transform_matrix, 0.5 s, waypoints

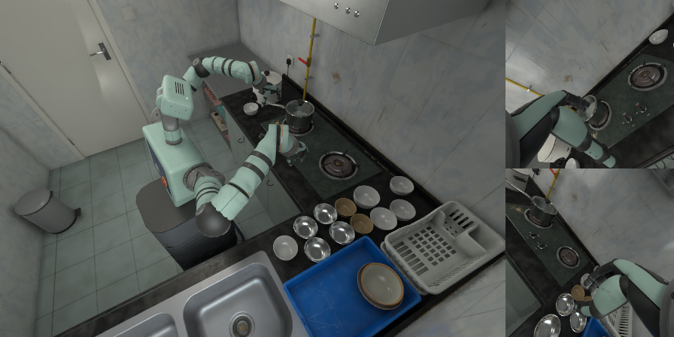R 363 -390 421, 0 0 -100, 100 0 0, 28, tips 13 19 104, 18 60 105, 3 59 106. L 530 -25 403, 0 0 -100, -100 0 0, 81, tips 13 10 103, 18 -89 104, 3 -90 105. Base. Camera -54 -787 1061, 33 55 -77, 83 -56 -5
right matrix: 0.000 1.000 -0.001 0.363 1.000 0.000 -0.001 -0.390 -0.001 -0.001 -1.000 0.421; gripper: 0.028; thumb: 0.013 0.019 0.104; index: 0.018 0.060 0.105; middle: 0.003 0.059 0.106
left matrix: 0.000 -1.000 0.004 0.530 -1.000 0.000 0.002 -0.025 -0.002 -0.004 -1.000 0.403; gripper: 0.081; thumb: 0.013 0.010 0.103; index: 0.018 -0.089 0.104; middle: 0.003 -0.090 0.105
base: 0.000 0.000 0.000

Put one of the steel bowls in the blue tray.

right matrix: -0.013 0.993 0.118 0.473 0.985 0.034 -0.170 -0.391 -0.173 0.114 -0.978 0.263; gripper: 0.027; thumb: 0.013 0.019 0.105; middle: 0.004 0.059 0.106
left matrix: 0.000 -1.000 0.003 0.530 -1.000 0.000 0.002 -0.025 -0.002 -0.003 -1.000 0.402
